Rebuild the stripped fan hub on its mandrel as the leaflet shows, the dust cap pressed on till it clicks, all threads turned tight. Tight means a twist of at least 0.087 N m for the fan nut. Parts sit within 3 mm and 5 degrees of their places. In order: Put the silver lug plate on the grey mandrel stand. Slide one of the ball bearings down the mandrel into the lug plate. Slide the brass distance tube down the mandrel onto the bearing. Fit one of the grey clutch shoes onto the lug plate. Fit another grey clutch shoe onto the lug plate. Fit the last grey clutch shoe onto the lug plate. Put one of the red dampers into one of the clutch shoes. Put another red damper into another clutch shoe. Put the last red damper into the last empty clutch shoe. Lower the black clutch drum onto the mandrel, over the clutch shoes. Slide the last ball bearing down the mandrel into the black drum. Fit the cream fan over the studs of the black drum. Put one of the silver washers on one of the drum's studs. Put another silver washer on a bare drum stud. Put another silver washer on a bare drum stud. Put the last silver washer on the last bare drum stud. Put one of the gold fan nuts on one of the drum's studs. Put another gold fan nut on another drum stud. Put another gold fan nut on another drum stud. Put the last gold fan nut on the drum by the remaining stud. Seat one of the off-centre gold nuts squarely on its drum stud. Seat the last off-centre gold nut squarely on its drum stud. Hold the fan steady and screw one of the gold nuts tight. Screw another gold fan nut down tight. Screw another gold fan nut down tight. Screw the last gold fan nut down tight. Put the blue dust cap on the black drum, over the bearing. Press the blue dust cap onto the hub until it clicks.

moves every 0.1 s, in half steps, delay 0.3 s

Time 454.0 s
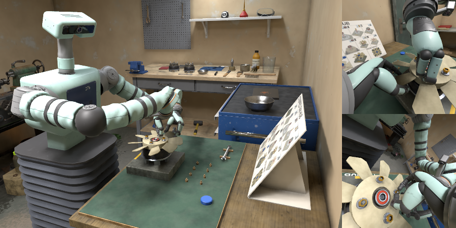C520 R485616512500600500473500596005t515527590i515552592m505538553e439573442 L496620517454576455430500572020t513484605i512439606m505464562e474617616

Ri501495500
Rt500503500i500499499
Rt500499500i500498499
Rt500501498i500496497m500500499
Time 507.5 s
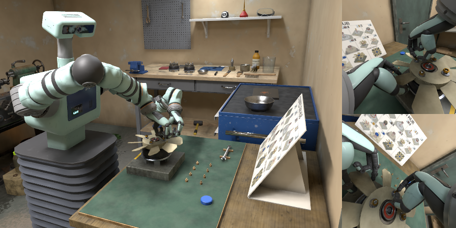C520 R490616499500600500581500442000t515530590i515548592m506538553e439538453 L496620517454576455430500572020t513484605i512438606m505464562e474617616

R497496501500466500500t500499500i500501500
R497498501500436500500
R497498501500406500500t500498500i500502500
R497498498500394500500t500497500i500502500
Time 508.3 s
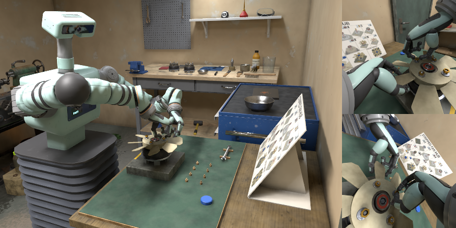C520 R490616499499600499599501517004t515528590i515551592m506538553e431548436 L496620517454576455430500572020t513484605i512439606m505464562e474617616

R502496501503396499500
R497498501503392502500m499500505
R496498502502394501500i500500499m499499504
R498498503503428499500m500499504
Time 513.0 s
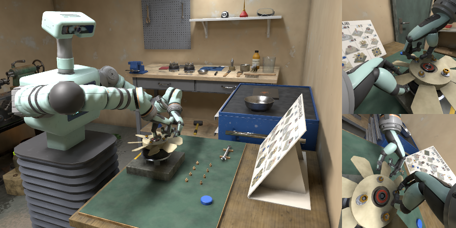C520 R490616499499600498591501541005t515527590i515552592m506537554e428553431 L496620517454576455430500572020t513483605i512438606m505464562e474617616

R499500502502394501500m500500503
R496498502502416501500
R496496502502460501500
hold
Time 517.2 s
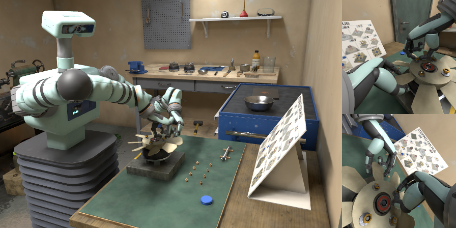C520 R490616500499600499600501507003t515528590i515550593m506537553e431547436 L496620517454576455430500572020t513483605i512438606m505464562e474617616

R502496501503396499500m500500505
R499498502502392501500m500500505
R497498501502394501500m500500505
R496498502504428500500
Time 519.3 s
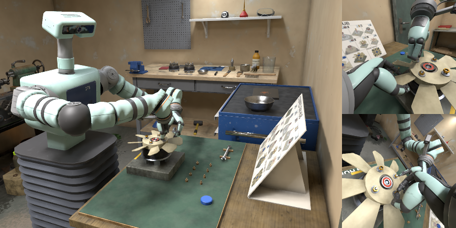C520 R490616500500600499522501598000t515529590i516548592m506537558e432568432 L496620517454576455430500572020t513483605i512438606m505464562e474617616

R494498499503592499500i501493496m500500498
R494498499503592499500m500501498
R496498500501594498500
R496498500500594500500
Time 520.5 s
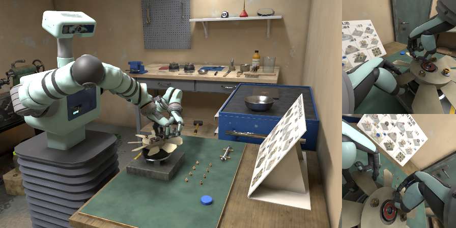C520 R490616499500600500582500443000t514530590i515548592m506538553e439539453 L496620517454576455430500572020t513483605i512438606m505464562e474617616

hold
hold
hold
hold
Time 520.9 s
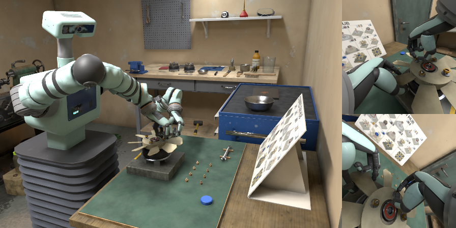C520 R490616499500600500581500442000t515530590i515548592m506538553e439538454 L496620517454576455430500572020t513483605i512438606m505464562e474617616

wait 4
R496496500500484500500t500503499i501496498
R494496499500464500500t500501500i500499500
R494498499500434500500t500499500i500501500
R496498500500406500500t500498500i500502500
R497498498500396500500t500497500i500502500
R497498498500394500500t500497500i500502500
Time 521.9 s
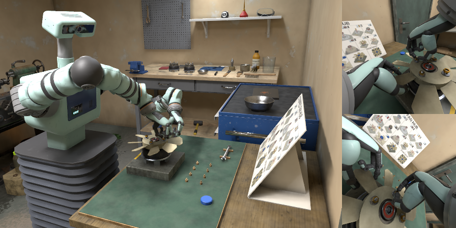C520 R490616499500600500588500453000t515530591i515548592m506538553e438540450 L496620517454576455430500572020t513483605i512438606m505464562e474617616

R498500499502396501500i500502500
R500498500503398499500i500502499m500500501
R503496499501398498500e495564481
R502496501503396499500m500499502
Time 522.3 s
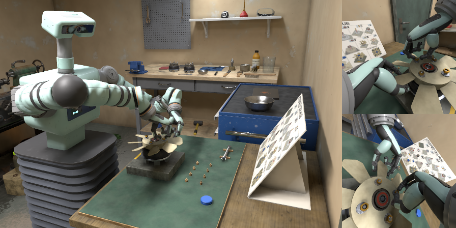C520 R489616499499600499596501526004t515528591i515551593m506538553e429550433 L496620517454576455430500572020t513483605i512438606m505464562e474617616

R499498502503392502500i500499500m500499504
R496498502502394501500i500499500m500500505
R495498504503428499500m500500505
R498498503503472499500m500500504
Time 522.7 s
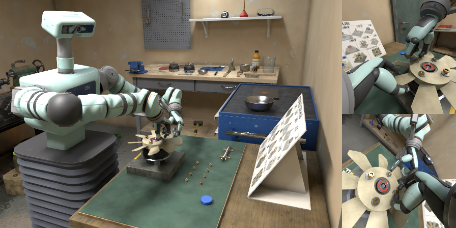C520 R490616499500600498550502587006t515526591i515553592m506537554e428561429 L496620517454576455430500572020t513483605i512438606m505464562e474617616

Rm500500503
hold
Rt500501500i500498500
Rt500504500i500495500
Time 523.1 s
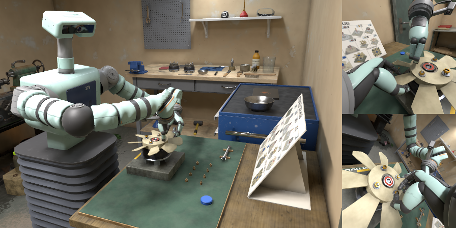C520 R490616500500600500499500600005t515526591i515552592m506537560e433570434 L496620517454576455430500572020t513483605i512438606m505464562e474617616

hold
Rt500504500i501495500
Rt500503500i500500499
Rt500499499i500499499
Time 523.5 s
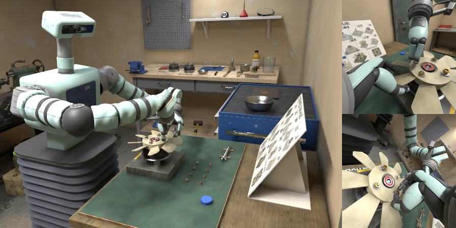C520 R490616500500600500499500600004t515527591i515550592m506537562e433570435 L496620517454576455430500572020t513483605i512438606m505464562e474617616

Rt500502498i500496498m500500499
Ri501495498m500500497
Rt501503498i501495498
R497498498500504500500t501504498i501494498m500500497
R497498498500512500500t501505497i501494497m500500497
R497498498500542500500t500506497
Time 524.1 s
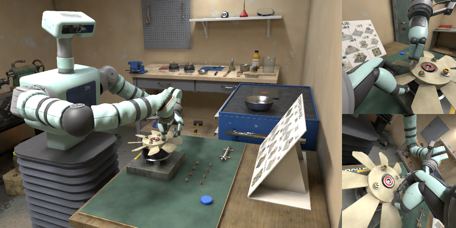C520 R490616500500600500499500600000t515529590i515548592m506537561e433570435 L496620517454576455430500572020t513483605i512438606m505464562e474617616

R498498496500574500500m500500497
R496498495500588500500t501506497
R495498497500592500500i501493497m500500498
R497498498501594498500m500500498
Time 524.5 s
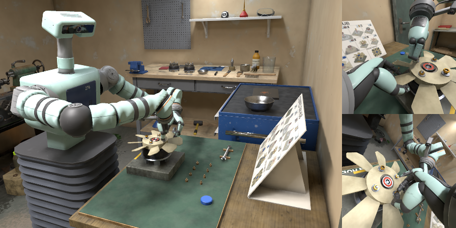C520 R490616500500600500515500599001t515529590i515548592m506537557e431568432 L496620517454576455430500572020t513483605i512438606m505464562e474617616

R494498499501594498500
R494496499501592498500
R494496499501592498500
R493498500501594498500
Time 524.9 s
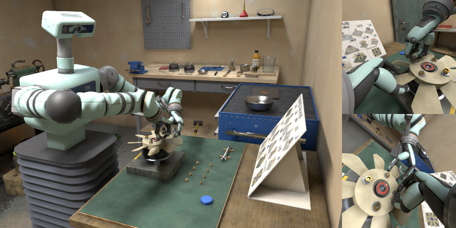C520 R490616499500600499575501566000t515530590i515548592m506537554e427555429 L496620517454576455430500572020t513483605i512438606m505464562e474617616

R494498501500594500500e543460568
R494498501500594500500
R494496501498590499500
R494496501498560499500
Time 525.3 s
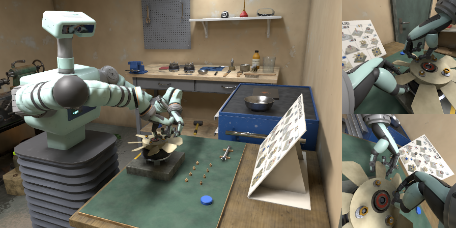C520 R490616499499600500600501501000t515530590i515548592m506537554e432548436 L496620517454576455430500572020t513483605i512438606m505464562e474617616

R493496500498524499500
hold
hold
R496496500
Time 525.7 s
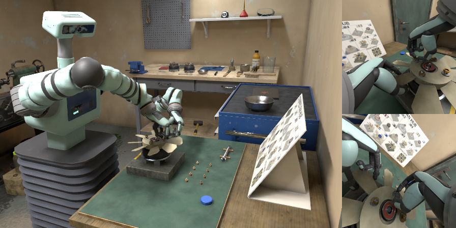C520 R490616499500600500583500444000t515530590i515548592m506537554e439540452 L496620517454576455430500572020t513483605i512438606m505464562e474617616

hold
hold
hold
Rt500505498i502492495m500501499
hold
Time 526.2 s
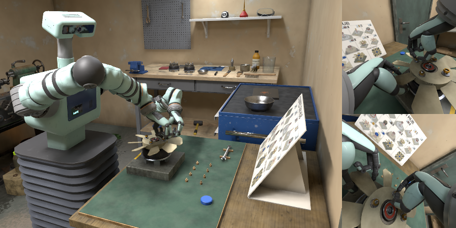C520 R490616499500600500581500442000t515530590i515548592m506537554e439539453 L496620517454576455430500572020t513483605i512438606m505464562e474617616

hold
hold
hold
R496496500500484500500t500503499i500496498
R496496500500464500500t500501500i500499500
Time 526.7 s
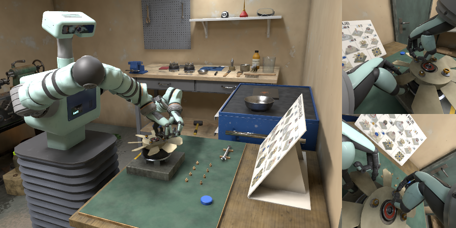C520 R490616499500600500581500442001t515530590i516548592m506538553e439539453 L496620517454576455430500572020t513483605i512438606m505464562e474617616

R496498500500436500500t500499500i500501500
R496498500500410500500t500498500i500502500
R496498500500398500500t500497500i500502500
R497498498500394500500t500497500i500502500
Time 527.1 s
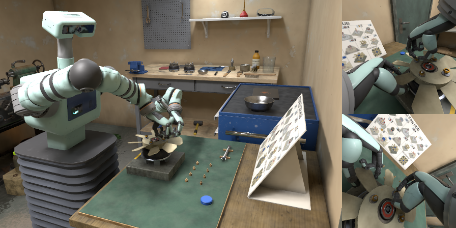C520 R490616499500600500591500459001t515530590i516549592m506538553e438541449 L496620517454576455430500572020t513483605i512438606m505464562e474617616

R498498499502396501500t500499500
R500498500503398499500i500501499
R502496501503398499500e492562479
R500496500503398499500m500500501
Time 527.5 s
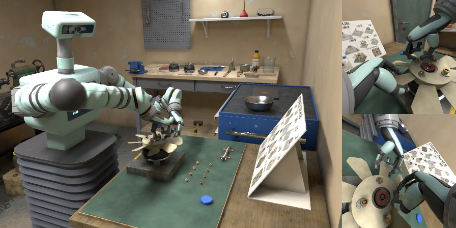C520 R489616499499600498594502534005t515527590i516552593m506538553e429551433 L496620517454576455430500572020t513483605i512438606m505464562e474617616

R499498502502396501500i499501500m500499504
R499498502502400501500t499499500i499500500m500500505
R498498503503434499500m500500505
R498496503503476499500m499500505
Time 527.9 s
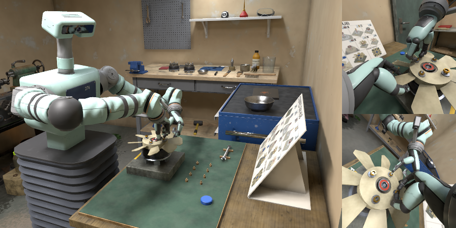C520 R490616499500600498543501590005t515527590i516552592m506538553e428562429 L496620517454576455430500572020t513483605i512438606m505464562e474617616

hold
Rm500499503
R496498500t500502500i500498500m500499502
Rt500505500i500495500
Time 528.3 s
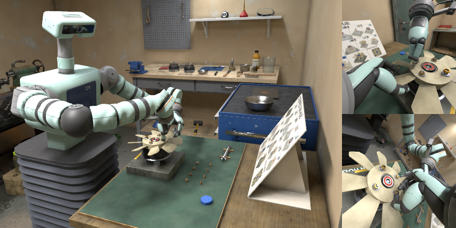C520 R490616500500600500505500600006t515527590i515552592m505537560e433570433 L496620517454576455430500572020t513483605i512438606m505464562e474617616

Rm500500501
Ri501495500
Rt500498500i500499500
Rt500500499i500497498
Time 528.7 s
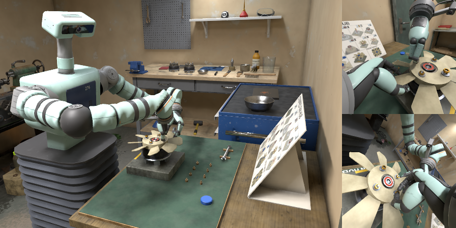C520 R490616500500600500505500600001t515529590i515550592m505536562e432570433 L496620517454576455430500572020t513483605i512438606m505464562e474617616

Rt501502498i501496497m500500498
R498498499500504500500m500500497
R498496499500514500500t500504498i501494497
R497496498500544500500t500505498m500500497
R497498498500574500500t500506498i501493497m500500497
R498498496498586499500
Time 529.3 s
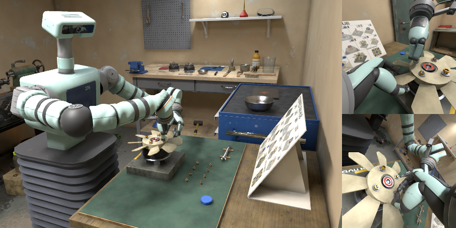C520 R490616500500600500506500600000t515530590i516548592m505537561e432570433 L496620517454576455430500572020t513483605i512438606m505464562e474617616

R498498496500590500500m500500497
R497498498501592498500
R494498499501590498500
R494498499501590498500i501493496m500500498
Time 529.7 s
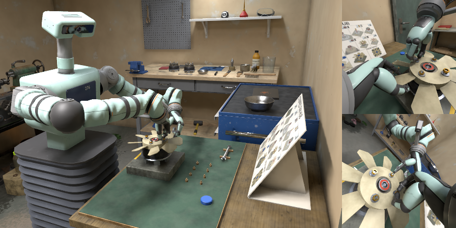C520 R490616500500600499552501586000t515530590i515548592m505537557e428562429 L496620517454576455430500572020t513483605i512438606m505464562e474617616

R496498500501592498500
R494498499501592498500
R494496499500590500500t501505497m500501499
R496498500500590500500e541456579 Le501500498
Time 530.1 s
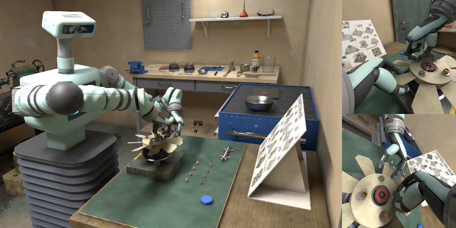C520 R490616499499600500595501532000t515530590i515549592m505537555e428552432 L496620517454576455430500572020t513483605i512438606m505464562e474617616

R494498501498586499500
R493496500497556498500
R494496499498522499500
R494496499
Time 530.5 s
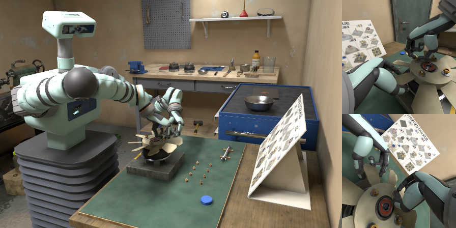C520 R490616499499600501593501464000t515530590i515549592m505537553e436544445 L496620517454576455430500572020t513483605i512438606m505464562e474617616

hold
R496496500
hold
hold
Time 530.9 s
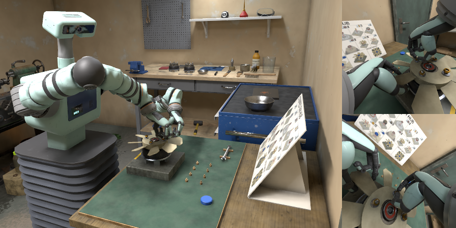C520 R490616499500600500581500442000t515530590i515549592m505538553e439540453 L496620517454576455430500572020t513483605i512438606m505464562e474617616

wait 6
R496496500500484500500t500503499i501496498
R496496500500464500500t500501500i500499500
R497496498500434500500t500499500i500501500
R497498498500406500500t500498500i500502500
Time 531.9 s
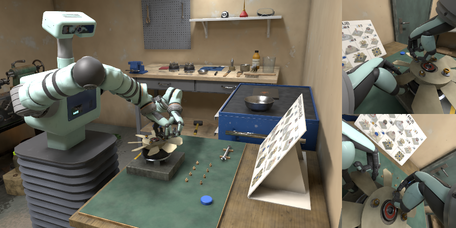C520 R490616499500600500582500443000t516530590i515549592m505538553e439540453 L496620517454576455430500572020t513483605i512438606m505464562e474617616

R497498498500396500500t500497500i500503500
R498498499500394500500
R498498499500394500500
R500496500503396499500i500501500m500500501
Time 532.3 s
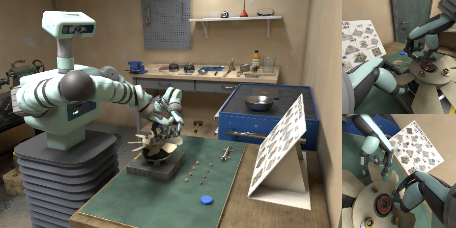C520 R490616499499600500600501496002t516529590i515550592m505538553e434547440 L496620517454576455430500572020t513483605i512438606m505464562e474617616

R502496501503398499500m500500502
R502496501503400499500
R499498502503396499500m500499504
R498498503503396499500t499500500m500500505
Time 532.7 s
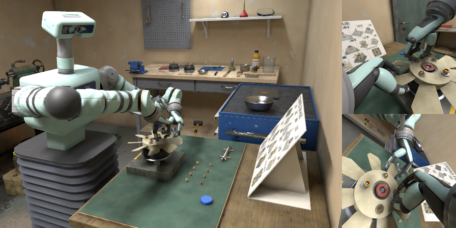C520 R490616499499600498573502568005t516527590i515552592m505538553e427555429 L496620517454576455430500572020t513483605i512438606m505464562e474617616

R498498503502430501500m500500505
R498496503502472501500m500500504
Rm500499503
Ri500500499
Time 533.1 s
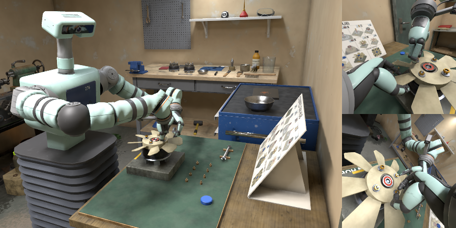C520 R490616499500600500507500600005t515527590i515553592m505537558e431568432 L496620517454576455430500572020t513484605i512438606m505464562e474617616

Rt500501500i500498499
R497498501t500504500i500495500
hold
Rt500504500i501495500
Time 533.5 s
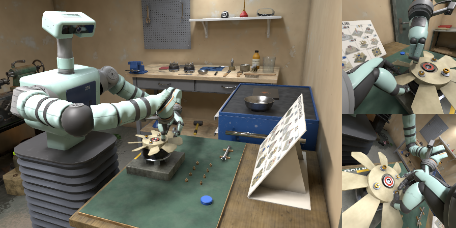C520 R490616500500600500501500600005t515527590i515552592m505536562e433569434 L496620517454576455430500572020t513484605i512438606m505464562e474617616

Rt500503500i500500499
Rt500500499i500498499
Rt500502498i500496498m500500499
Rt501504497i501493497m500500497
hold
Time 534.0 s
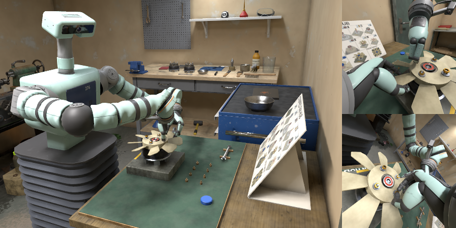C520 R490616500500600500501500600000t515530591i515549592m505536562e433569434 L496620517454576455430500572020t513484605i512438606m505464562e474617616

R497498498500504500500t501506497i501493497m500500497
R497498498500512500500m500500497
R497498498500540500500
R498498496498574499500m500500497
R498498496498590499500e471442475
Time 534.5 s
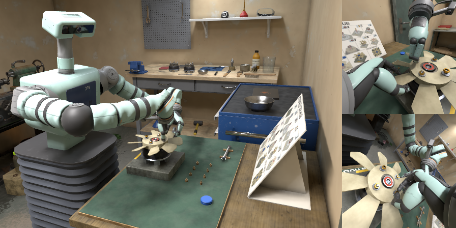C520 R490616500500600500504500600000t515530590i515548592m506536558e433569434 L496620517454576455430500572020t513484605i512438606m505464562e474617616

R498498496501592498500
R495498497503592499500m500501498
R494498499503592499500
R494498499501592498500
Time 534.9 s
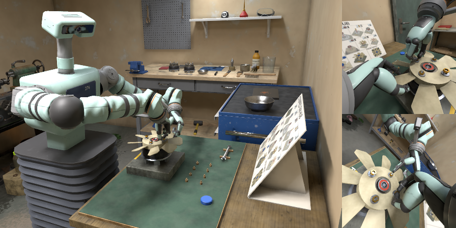C520 R490616499500600498556502583000t515530590i515548592m506536555e428561429 L496620517454576455430500572020t513483605i512438606m505464562e474617616

R494498499501592498500
R496498500501594498500
R496498500500594500500
R494498501500592500500e539458578
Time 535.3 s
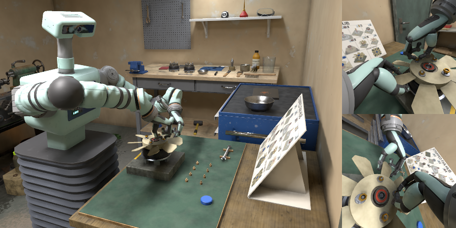C520 R490616499499600500596501527000t515530590i515548592m506537554e428549432 L496620517454576455430500572020t513483605i512438606m505464562e474617616

R494498501498590499500
R496496500498562499500
R496496500498524499500
hold
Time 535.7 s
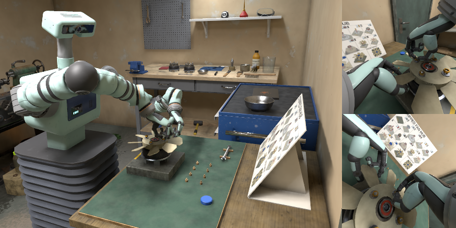C520 R490616499499600501591501458000t515530590i515548592m506537554e436542445 L496620517454576455430500572020t513483605i512438606m505464562e474617616

hold
R496496500500484500500t500505498i501494497m500501499
R496496500500464500500t500502499i501497499m500500499
R496496500500436500500t500499500i500501500m500499500
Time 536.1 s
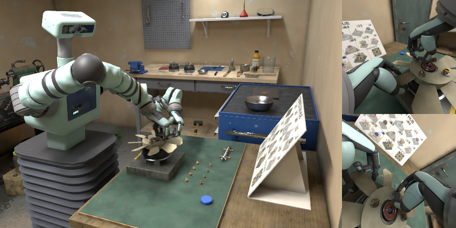C520 R490616499500600500581500442000t515530590i515548592m506537554e439538454 L496620517454576455430500572020t513483605i512438606m505464562e474617616

R497498498500408500500m500499501
R497500498500396500500t500497500i500502500
R497498498500396500500t500497500i500502500
R498498499500398500500i500502500
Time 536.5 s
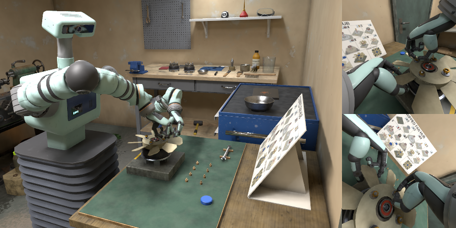C520 R490616499499600500597501475001t515530590i515549593m506537553e436542446 L496620517454576455430500572020t513483605i512438606m505464562e474617616

R500498500503402499500i499502499
R500496500503402499500e491560476
R502496501503400499500
R500498500503398499500m500500504
